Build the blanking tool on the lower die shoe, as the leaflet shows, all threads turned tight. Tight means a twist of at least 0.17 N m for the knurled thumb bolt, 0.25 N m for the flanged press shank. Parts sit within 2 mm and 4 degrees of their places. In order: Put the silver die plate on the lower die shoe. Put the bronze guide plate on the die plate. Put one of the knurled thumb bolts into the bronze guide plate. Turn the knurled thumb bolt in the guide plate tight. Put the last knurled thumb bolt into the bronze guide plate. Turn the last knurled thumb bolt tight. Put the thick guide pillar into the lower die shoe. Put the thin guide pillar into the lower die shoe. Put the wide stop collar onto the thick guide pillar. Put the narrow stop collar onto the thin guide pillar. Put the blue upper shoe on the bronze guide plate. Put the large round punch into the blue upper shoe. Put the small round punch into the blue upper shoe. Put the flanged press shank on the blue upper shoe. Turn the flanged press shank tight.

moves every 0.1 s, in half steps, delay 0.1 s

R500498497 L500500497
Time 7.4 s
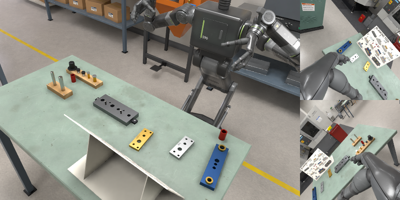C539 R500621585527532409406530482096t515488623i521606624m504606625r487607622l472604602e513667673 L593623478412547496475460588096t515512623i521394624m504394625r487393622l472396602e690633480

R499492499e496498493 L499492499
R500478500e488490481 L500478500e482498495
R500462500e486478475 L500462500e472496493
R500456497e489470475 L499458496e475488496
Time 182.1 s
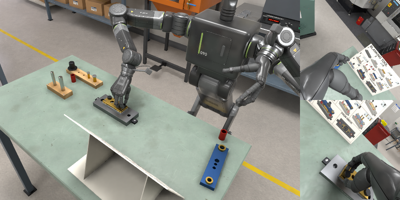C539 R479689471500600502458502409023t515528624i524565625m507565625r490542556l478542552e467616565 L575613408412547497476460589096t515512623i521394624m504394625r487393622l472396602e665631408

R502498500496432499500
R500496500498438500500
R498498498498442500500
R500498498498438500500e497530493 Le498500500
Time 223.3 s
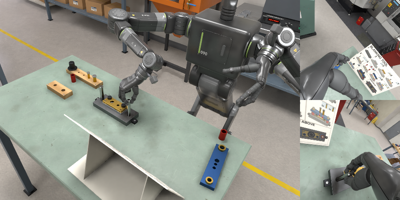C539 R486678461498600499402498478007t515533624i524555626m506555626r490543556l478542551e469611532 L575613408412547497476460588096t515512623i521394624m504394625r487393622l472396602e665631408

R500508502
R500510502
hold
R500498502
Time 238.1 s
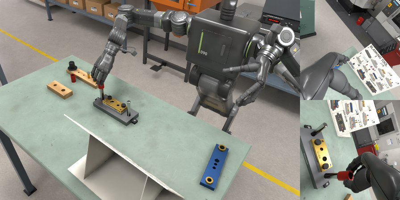C539 R451670488462592502487497401022t514526624i520563626m505563625r488556621l473558609e475624589 L575613408412547497476460589096t515512623i521394624m504394625r487393622l472396602e665631408

R502554500
R502560500
R502560500
R502548500e497504493
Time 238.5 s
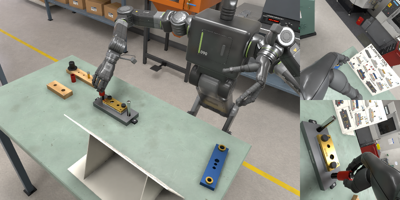C539 R451681488462592502487497401022t515526624i520563626m504563625r488556621l473558609e475626589 L575613408412547497476460589096t515512623i521394624m504394625r487393622l472396602e665631408

R502532500
R500512500
R502504500
hold
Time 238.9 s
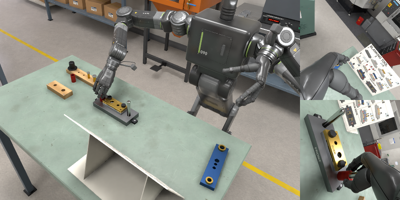C539 R451689488462592502487497401022t515526624i520563626m504563625r488556621l473558609e475627588 L575613408412547497476460589096t515512623i521394624m504394625r487393622l472396602e665631408

hold
R500498500t501509498i500492498m500498499
R500496500t500501500i500500501m500499500
R500494500t500499500i500501500m500501500r500501500l500501500
R500490500t500499500i500501500m500502500r500502500l500502500
R500474500t500498500i500502499m500503500r500503500l500503500
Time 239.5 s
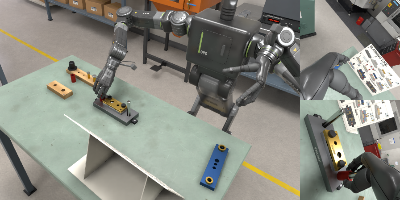C539 R451689489462593502487497401025t515524625i521564627m504564626r488556621l473558610e475627588 L575613408412547497476460589096t515512623i521394624m504394625r487393622l472396602e665631408

R500452500t500498500i500502500m500503500r500504500l500504500
R500424500t500493500i500511499m500508500r500509500l501509500
R500404500t500493500i500511499m500509500r500514500l500513500
R495394503t500496500i500508499r500511500
